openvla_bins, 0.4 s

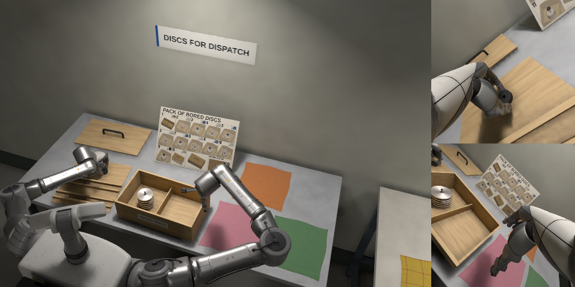R -50 226 1676, -2 73 68, 3 -68 73, 104, tips 9 -10 133, 25 112 135, 6 113 135, -11 113 131. L -576 138 2063, -2 73 68, -26 65 -71, 18, tips 14 -26 134, 16 -74 135, 7 -47 74, -11 -43 65. Base. Camera 1539, 2 -73 -68

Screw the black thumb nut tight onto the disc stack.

128 128 128 128 128 128 255 128 128 128 128 128 128 128 128 128 128 128 128 129 124 124 128 128 128 9 128 127 129 128 128 128 128 128 124 128 127 125 128 128 128
